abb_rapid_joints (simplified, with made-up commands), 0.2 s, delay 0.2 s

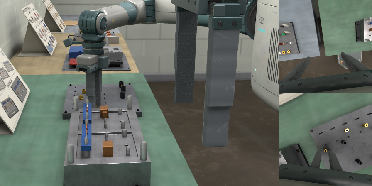R joints 87 54 -90 112 -93 88 -92, 557 -302 20, 0 0 -100, -50 -86 0, 25. L joints 127 76 -97 108 -72 115 -145, 446 504 278, 0 0 -100, 0 -100 0, 128. Torso joints 664. Base. Camera 570 937 435, -12 -95 -29, -99 12 1
T_ROB_R: MoveAbsJ [86.8,54.5,-90.4,111.8,-92.9,87.8,-92.2], v10, fine, tool0;
T_ROB_R: g_MoveTo 25.1;
T_ROB_L: MoveAbsJ [127.1,76.4,-96.6,107.5,-71.9,115.1,-145.3], v10, fine, tool0;
T_ROB_L: g_MoveTo 128.0;
Set_torso [664.2];
Set_base [0.0,0.0,0.0];

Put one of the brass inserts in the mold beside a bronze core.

T_ROB_R: MoveAbsJ [86.7,54.5,-90.4,111.8,-93.0,87.7,-92.3], v10, fine, tool0;
T_ROB_R: g_MoveTo 0.1;
Set_base [0.0,-0.2,0.0];
